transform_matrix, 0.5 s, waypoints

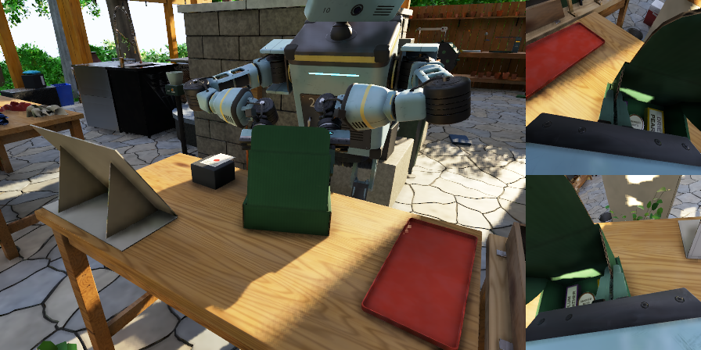R 525 -107 156, 80 22 -56, 25 -97 -3, 2. L 470 96 162, 71 25 -65, 35 -94 2, 2. Base. Camera 1245 310 511, -80 -43 -42, -47 88 -1
right matrix: 0.550 0.249 0.798 0.525 0.120 -0.968 0.219 -0.107 0.827 -0.025 -0.562 0.156; gripper: 0.002
left matrix: 0.606 0.351 0.714 0.470 0.243 -0.936 0.254 0.096 0.758 0.020 -0.652 0.162; gripper: 0.002
base: 0.000 0.000 0.000

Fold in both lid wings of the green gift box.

right matrix: 0.300 0.336 0.893 0.510 0.123 -0.942 0.313 -0.117 0.946 0.016 -0.324 0.132; gripper: 0.000
left matrix: 0.421 0.265 0.867 0.448 0.102 -0.964 0.245 0.095 0.901 -0.015 -0.433 0.137; gripper: 0.016
base: 0.000 0.001 0.001
